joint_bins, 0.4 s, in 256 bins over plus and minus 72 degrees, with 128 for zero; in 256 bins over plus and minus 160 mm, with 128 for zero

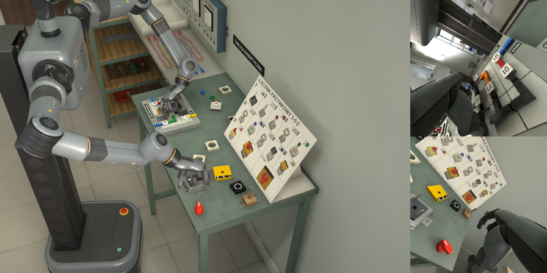R joints 42 101 -76 122 17 -34 66, 541 -402 142, 17 -31 -93, 97 22 10, 39, tips 17 8 116, 27 84 117, 6 44 75, -13 40 67. L joints 74 59 -118 85 -22 56 16, 446 129 23, 14 -39 -91, 87 49 -8, 23, tips 17 -19 108, 26 -73 109, 6 -44 67, -13 -42 60. Torso joints 769. Camera 538 -1415 1292, 2 74 -67, 100 -4 -1

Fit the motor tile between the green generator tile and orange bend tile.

128 128 128 128 128 128 128 103 128 128 128 128 128 128 128 128 128 128 128 128 131 132 128 132 128 128 131 62 128 128 128 128 128 128 128 128 132 128 129 131 128
